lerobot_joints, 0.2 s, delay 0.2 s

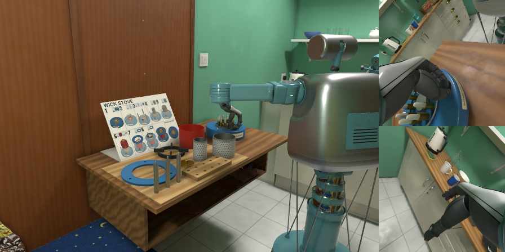R joints 72 99 -37 113 78 -84 44, 424 -521 283, 0 0 -100, 88 -48 0, 96, tips 15 -12 123, 21 106 124, 4 106 125. L joints 106 87 -108 111 119 -57 -61, 407 349 83, -1 0 -100, -29 96 0, 24, tips 15 -26 124, 21 -65 126, 4 -65 125. Torso joints 242. Base. Camera -1010 933 538, 94 -21 -29, -21 -98 2
{"right_j1.pos": 72.4, "right_j2.pos": 98.8, "right_j3.pos": -37.4, "right_j4.pos": 113.1, "right_j5.pos": 77.7, "right_j6.pos": -84.3, "right_j7.pos": 43.8, "right_grip.pos": 100, "right_thumb_x.pos": 15.0, "right_thumb_y.pos": -12.0, "right_thumb_z.pos": 123.1, "right_index_x.pos": 21.2, "right_index_y.pos": 105.6, "right_index_z.pos": 124.3, "right_middle_x.pos": 4.0, "right_middle_y.pos": 106.3, "right_middle_z.pos": 125.3, "left_j1.pos": 106.4, "left_j2.pos": 86.6, "left_j3.pos": -107.8, "left_j4.pos": 110.7, "left_j5.pos": 118.6, "left_j6.pos": -57.1, "left_j7.pos": -61.1, "left_grip.pos": 25, "left_thumb_x.pos": 14.6, "left_thumb_y.pos": -25.6, "left_thumb_z.pos": 124.5, "left_index_x.pos": 21.1, "left_index_y.pos": -64.9, "left_index_z.pos": 125.5, "left_middle_x.pos": 3.8, "left_middle_y.pos": -65.0, "left_middle_z.pos": 125.4, "t1.pos": 241.7, "forward.pos": 0.0, "left.pos": 0.0, "turn_left.pos": 0.0}

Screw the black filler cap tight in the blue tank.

{"right_j1.pos": 72.2, "right_j2.pos": 98.9, "right_j3.pos": -37.7, "right_j4.pos": 113.2, "right_j5.pos": 77.6, "right_j6.pos": -84.0, "right_j7.pos": 43.9, "right_grip.pos": 100, "right_thumb_x.pos": 15.0, "right_thumb_y.pos": -12.0, "right_thumb_z.pos": 123.1, "right_index_x.pos": 21.2, "right_index_y.pos": 105.6, "right_index_z.pos": 124.3, "right_middle_x.pos": 4.0, "right_middle_y.pos": 106.3, "right_middle_z.pos": 125.3, "left_j1.pos": 107.2, "left_j2.pos": 69.7, "left_j3.pos": -110.5, "left_j4.pos": 93.9, "left_j5.pos": 128.5, "left_j6.pos": -83.4, "left_j7.pos": -104.8, "left_grip.pos": 10, "left_thumb_x.pos": 15.7, "left_thumb_y.pos": -47.8, "left_thumb_z.pos": 118.4, "left_index_x.pos": 20.1, "left_index_y.pos": -49.9, "left_index_z.pos": 120.5, "left_middle_x.pos": 4.8, "left_middle_y.pos": -58.0, "left_middle_z.pos": 122.4, "t1.pos": 242.9, "forward.pos": 0.1, "left.pos": -0.2, "turn_left.pos": 0.0}
